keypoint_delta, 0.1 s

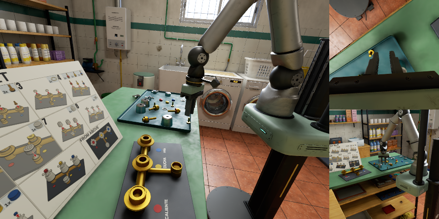R 128 259 604, 0 100 0, -61 0 -79, 24. Base. Camera 1210, 3 39 92, 100 -8 0

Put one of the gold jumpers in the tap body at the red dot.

R509505533501499500501500500 B500500500
